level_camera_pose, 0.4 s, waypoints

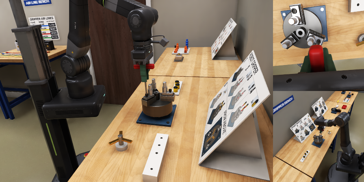R 10 295 776, 1 100 1, -33 1 -94, 17. Base. Camera 495, -3 41 91, 100 8 0
R503574444501600501467501406017 B500500500

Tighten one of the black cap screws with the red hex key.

R502572444501600501479501402000
